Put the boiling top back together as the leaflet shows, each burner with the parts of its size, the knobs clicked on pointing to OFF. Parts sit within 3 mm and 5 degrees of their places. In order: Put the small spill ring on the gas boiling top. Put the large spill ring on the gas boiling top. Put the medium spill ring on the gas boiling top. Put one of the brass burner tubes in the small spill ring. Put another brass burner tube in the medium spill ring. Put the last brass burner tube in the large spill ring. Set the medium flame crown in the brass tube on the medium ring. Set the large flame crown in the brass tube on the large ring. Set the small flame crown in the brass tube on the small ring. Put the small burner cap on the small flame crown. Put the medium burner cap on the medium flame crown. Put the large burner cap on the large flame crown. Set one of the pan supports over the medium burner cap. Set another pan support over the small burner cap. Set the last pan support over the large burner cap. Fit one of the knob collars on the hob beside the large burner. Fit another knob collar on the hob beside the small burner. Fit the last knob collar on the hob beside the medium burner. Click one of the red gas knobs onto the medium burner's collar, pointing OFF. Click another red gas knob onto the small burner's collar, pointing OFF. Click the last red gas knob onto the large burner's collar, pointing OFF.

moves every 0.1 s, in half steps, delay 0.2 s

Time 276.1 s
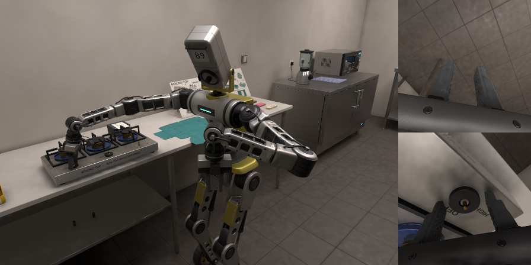C522 R343661550479598498510500400058e411601596 L512641456500600500600500499030e580609446

R516458544500506498500
R524464568500510496500
R531466584500514496500
R533468592500514494500
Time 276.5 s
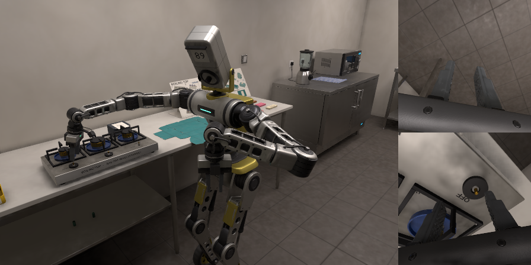C522 R346652557480598499506500400058e410598604 L512641456500600500600500499030e580609446

R533470594498514494500
R535474594500514494500
R535478596500514494500
R535484596500514494500
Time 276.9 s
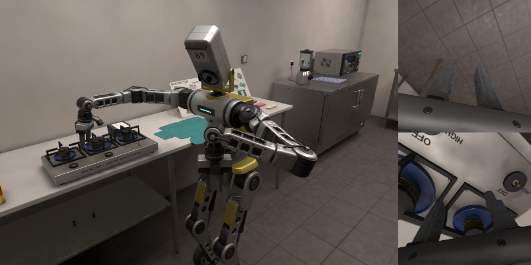C522 R354645580484599501493500400058e415595629 L512641456500600500600500499030e580609446

R535492596500514494500
R535498596500514494500
R535500598500516494500
R535500598498516494500
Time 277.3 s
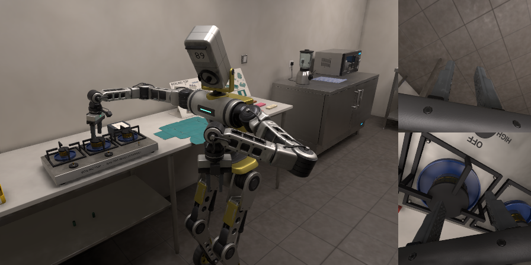C522 R361642599487599502484500401058e422595642 L512641456500600500600500499030e580608446

R535498596498514494500
R535498596500514496500
R535500596500514496500
R537500598498514494500
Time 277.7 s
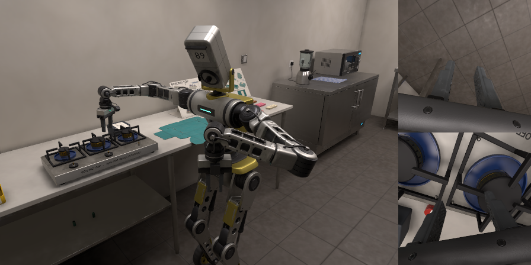C522 R370642623491600502471499404058e437596659 L512641456500600500600500499030e580608446

R537500596498514494500e552510534 Le502500500
R535498596500514494500
R533498596498516496500
R535500596498516496500
